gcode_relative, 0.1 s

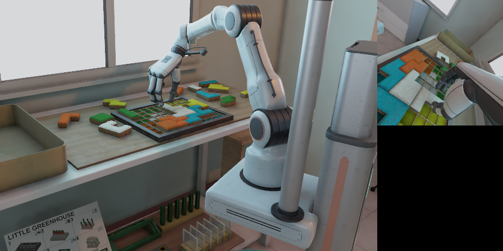R 592 -196 72, 1 0 -100, 25 97 0, 41, tips 22 35 176, 33 97 178, 9 98 178, -14 58 86, -31 56 79. Base. Camera -276 1069 570, 47 -80 -37, -85 -52 4

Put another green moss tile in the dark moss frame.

G91 G1 X6.3 Y11.0 Z6.6 A0.0 B0.1 C-3.7 S63.6
M100 (thumb) 0.6 -5.6 0.0
M100 (index) 1.0 5.2 0.6
M100 (middle) 0.0 5.6 0.0
M100 (little) 0.8 0.8 1.6
